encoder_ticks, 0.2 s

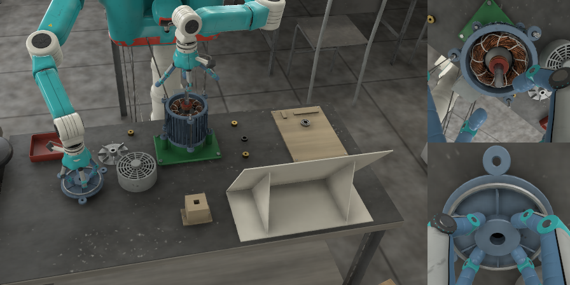R joints 65 39 -72 47 83 -73 -86, 585 -335 40, 0 0 -100, -26 96 0, 44, tips 0 -29 123, 27 0 123, 0 29 123, -31 0 123. L joints 89 25 -65 82 -90 97 76, 461 18 277, 0 -1 -100, 100 1 0, 42, tips 0 28 111, 96 0 109, 0 -28 111, -90 0 114. Torso joints 467. Base. Camera 1606 -150 1118, -71 16 -69, 19 98 4
2785,2489,1232,2579,2994,1219,1075,44,0,-29,123,27,0,123,0,29,123,-31,0,123,3066,2329,1310,2985,1019,3157,2910,42,0,28,111,96,0,109,0,-28,111,-90,0,114,467,0,0,2048

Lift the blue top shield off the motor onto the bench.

2785,2490,1233,2579,2994,1219,1074,30,0,-17,118,11,-1,116,-3,12,117,-13,-1,117,3062,2329,1308,2988,1016,3154,2911,42,0,28,111,96,0,109,0,-28,111,-94,0,110,467,0,0,2048
